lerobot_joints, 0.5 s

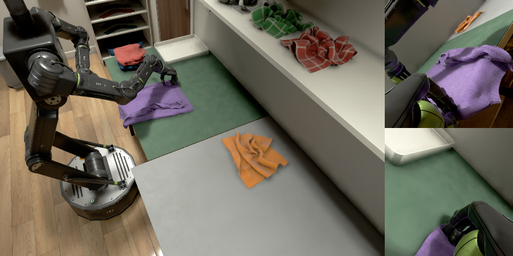R joints 50 -1 -64 58 16 -59 49, 591 57 816, 2 0 -100, 98 17 2, 35, tips 15 11 124, 21 65 125, 4 58 126, -13 56 122, -28 60 109. L joints 36 41 -107 127 -35 -65 86, 278 27 814, 30 -20 -93, -78 51 -36, 7, tips 15 -34 125, 21 -53 126, 4 -59 126, -13 -54 122, -28 -57 110. Torso joints 477. Base. Camera 199 -1102 1803, 28 59 -76, 91 -42 0
{"right_j1.pos": 50.4, "right_j2.pos": -1.2, "right_j3.pos": -64.3, "right_j4.pos": 57.5, "right_j5.pos": 15.8, "right_j6.pos": -59.5, "right_j7.pos": 48.9, "right_grip.pos": 36, "right_thumb_x.pos": 14.9, "right_thumb_y.pos": 11.5, "right_thumb_z.pos": 124.2, "right_index_x.pos": 21.2, "right_index_y.pos": 65.2, "right_index_z.pos": 125.3, "right_middle_x.pos": 3.9, "right_middle_y.pos": 57.8, "right_middle_z.pos": 125.5, "right_ring_x.pos": -12.7, "right_ring_y.pos": 55.9, "right_ring_z.pos": 121.7, "right_little_x.pos": -27.7, "right_little_y.pos": 59.5, "right_little_z.pos": 109.5, "left_j1.pos": 36.3, "left_j2.pos": 41.1, "left_j3.pos": -107.4, "left_j4.pos": 127.1, "left_j5.pos": -35.2, "left_j6.pos": -64.6, "left_j7.pos": 86.2, "left_grip.pos": 7, "left_thumb_x.pos": 15.0, "left_thumb_y.pos": -34.5, "left_thumb_z.pos": 124.5, "left_index_x.pos": 20.9, "left_index_y.pos": -53.3, "left_index_z.pos": 125.9, "left_middle_x.pos": 3.5, "left_middle_y.pos": -58.7, "left_middle_z.pos": 126.2, "left_ring_x.pos": -12.9, "left_ring_y.pos": -53.9, "left_ring_z.pos": 122.0, "left_little_x.pos": -27.8, "left_little_y.pos": -56.7, "left_little_z.pos": 109.6, "t1.pos": 476.6, "forward.pos": 0.0, "left.pos": 0.0, "turn_left.pos": 0.0}

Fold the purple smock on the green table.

{"right_j1.pos": 50.2, "right_j2.pos": -1.2, "right_j3.pos": -64.5, "right_j4.pos": 57.3, "right_j5.pos": 15.7, "right_j6.pos": -59.3, "right_j7.pos": 49.0, "right_grip.pos": 30, "right_thumb_x.pos": 15.2, "right_thumb_y.pos": 12.8, "right_thumb_z.pos": 124.2, "right_index_x.pos": 21.1, "right_index_y.pos": 64.9, "right_index_z.pos": 125.2, "right_middle_x.pos": 3.8, "right_middle_y.pos": 47.4, "right_middle_z.pos": 124.7, "right_ring_x.pos": -12.7, "right_ring_y.pos": 47.9, "right_ring_z.pos": 121.8, "right_little_x.pos": -27.9, "right_little_y.pos": 48.8, "right_little_z.pos": 109.6, "left_j1.pos": 36.6, "left_j2.pos": 41.0, "left_j3.pos": -107.2, "left_j4.pos": 127.3, "left_j5.pos": -34.7, "left_j6.pos": -64.7, "left_j7.pos": 86.0, "left_grip.pos": 0, "left_thumb_x.pos": 15.0, "left_thumb_y.pos": -41.6, "left_thumb_z.pos": 124.4, "left_index_x.pos": 20.9, "left_index_y.pos": -46.2, "left_index_z.pos": 124.7, "left_middle_x.pos": 3.8, "left_middle_y.pos": -47.3, "left_middle_z.pos": 125.6, "left_ring_x.pos": -12.9, "left_ring_y.pos": -47.9, "left_ring_z.pos": 121.6, "left_little_x.pos": -27.9, "left_little_y.pos": -49.3, "left_little_z.pos": 109.6, "t1.pos": 476.5, "forward.pos": -0.2, "left.pos": 0.2, "turn_left.pos": 0.0}
